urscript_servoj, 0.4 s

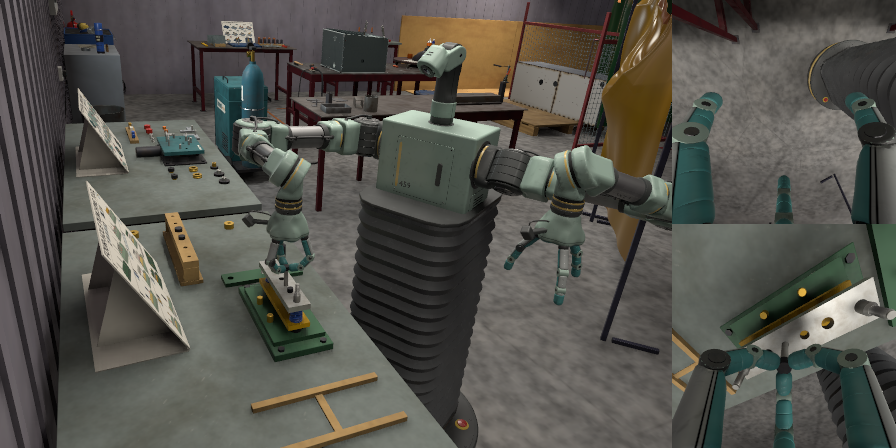R joints 95 27 -92 94 -121 108 32, 523 -108 148, 1 1 -100, -100 1 -1, 11, tips 0 -14 131, 12 6 131, -12 7 131. L joints 122 86 -98 132 -122 135 -92, 290 403 228, 0 0 -100, 0 -100 0, 142, tips 0 82 147, 71 -41 147, -71 -41 147. Torso joints 380. Base. Camera 1349 572 753, -76 -51 -41, -58 81 7
servoj([1.6588, 0.4685, -1.6037, 1.6356, -2.1131, 1.8933, 0.5671]) # right
rq_move(235) # right
set_thumb([0.000, -0.014, 0.131]) # right
set_index([0.012, 0.006, 0.131]) # right
set_middle([-0.012, 0.007, 0.131]) # right
servoj([2.1371, 1.5068, -1.7143, 2.3008, -2.1324, 2.3514, -1.6078]) # left
rq_move(0) # left
set_thumb([0.000, 0.082, 0.147]) # left
set_index([0.071, -0.041, 0.147]) # left
set_middle([-0.071, -0.041, 0.147]) # left
set_torso([0.380])
set_base([0.000, 0.000, 0.0000])

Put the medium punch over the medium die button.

servoj([1.6002, 0.4803, -1.6111, 1.6539, -2.1471, 1.8392, 0.5988]) # right
rq_move(255) # right
set_thumb([0.000, -0.009, 0.129]) # right
set_index([0.006, 0.002, 0.127]) # right
set_middle([-0.005, 0.003, 0.127]) # right
set_base([0.000, 0.000, 0.0002])
